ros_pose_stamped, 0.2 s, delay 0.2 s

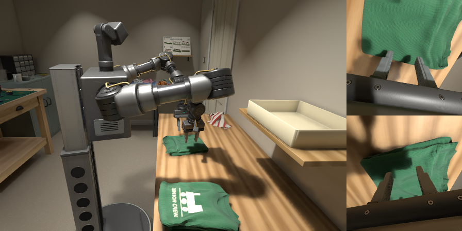R 459 -82 82, 2 22 -97, -100 6 0, 47. L 470 71 82, -1 -23 -97, -100 7 0, 45. Base. Camera 75 -949 566, 29 89 -34, 95 -30 2
right_pose: {position: {x: 0.4592, y: -0.0819, z: 0.0823}, orientation: {x: -0.680, y: 0.724, z: 0.075, w: 0.083}}
right_gripper: {position: 0.0471}
left_pose: {position: {x: 0.4701, y: 0.0711, z: 0.0817}, orientation: {x: 0.679, y: -0.726, z: 0.079, w: 0.083}}
left_gripper: {position: 0.0449}
base: {forward: 0.0000, left: 0.0000, turn_left: 0.000}

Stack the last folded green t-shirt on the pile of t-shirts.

right_pose: {position: {x: 0.5310, y: -0.0865, z: 0.0672}, orientation: {x: -0.677, y: 0.726, z: 0.102, w: 0.059}}
left_pose: {position: {x: 0.5415, y: 0.0670, z: 0.0669}, orientation: {x: 0.683, y: -0.720, z: 0.053, w: 0.109}}
base: {forward: -0.0001, left: 0.0000, turn_left: 0.000}
